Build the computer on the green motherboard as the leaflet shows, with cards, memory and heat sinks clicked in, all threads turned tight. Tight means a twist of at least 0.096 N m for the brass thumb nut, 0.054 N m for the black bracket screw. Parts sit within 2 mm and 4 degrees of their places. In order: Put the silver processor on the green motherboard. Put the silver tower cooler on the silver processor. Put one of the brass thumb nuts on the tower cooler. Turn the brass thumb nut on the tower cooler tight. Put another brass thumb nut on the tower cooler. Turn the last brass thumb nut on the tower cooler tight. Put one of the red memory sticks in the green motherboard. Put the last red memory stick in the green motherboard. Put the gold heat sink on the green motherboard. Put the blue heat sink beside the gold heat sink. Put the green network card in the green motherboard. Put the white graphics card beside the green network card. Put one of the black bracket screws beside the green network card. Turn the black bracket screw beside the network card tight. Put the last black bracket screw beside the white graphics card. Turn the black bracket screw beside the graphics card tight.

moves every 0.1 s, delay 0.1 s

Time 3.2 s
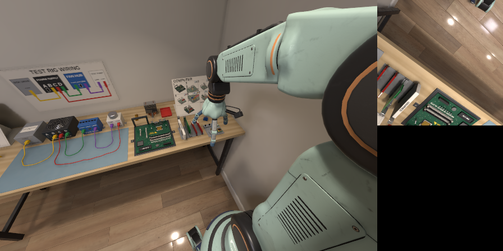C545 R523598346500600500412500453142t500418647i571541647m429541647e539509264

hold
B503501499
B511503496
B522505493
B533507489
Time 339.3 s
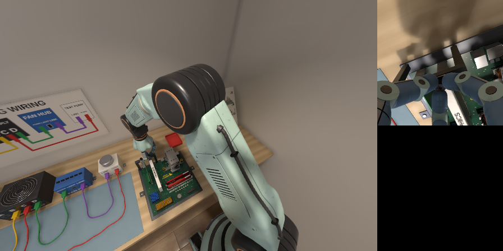C545 R445646344500600500593500463008t500489646i510506647m488506646e499532299

R500499500500446500500t500495500i504502500m496503500
R500500500500445500500t500493500i506504500m495504500
R500500500500444500500
R500500500500445500500m498502500
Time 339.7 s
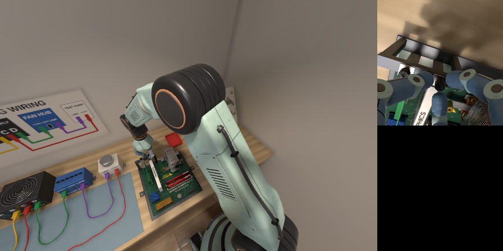C545 R445646344500600500587500549021t500481646i516509646m483509646e499532299

R500500500500444500500
R500500500500445500500
R500500500499444500500
R500500500499444500500
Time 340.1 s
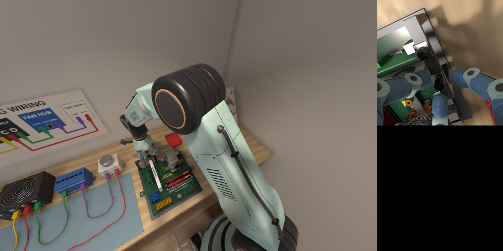C545 R445646344500600500531500595024t500480646i517510647m483510646e499532299

R500500500500445500500
R500500500500445500500
R500500500500444500500
R500500500500444500500
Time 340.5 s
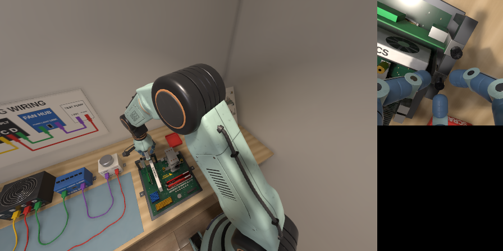C545 R445646344500600500451500587024t500480646i517510647m483510646e499532299

R500500500500445500500
R500500500500445500500
R500500500499444500500
R500500500500445500500
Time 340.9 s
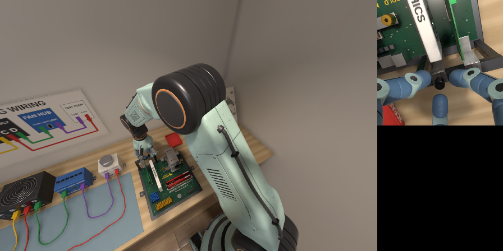C545 R445646344500600500402500522024t500480646i517510647m483510646e499532299

R500500500500446500500
R500500500500445500500
R500500500500444500500
R500500500500444500500
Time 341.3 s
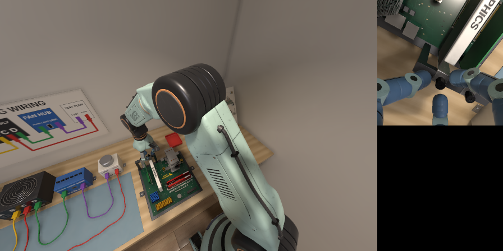C545 R445646344500600500418500443024t500480646i517510647m483510646e499532299

R500500500500445500500
R500500500500444500500
R500500500500444500500
R500500500500444500500
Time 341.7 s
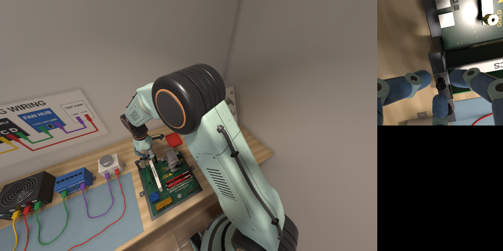C545 R445646344500600500486500401024t500480646i517510647m483510646e499532299

R500500500500445500500
R500500500500449500500
R500500500500467500500
hold
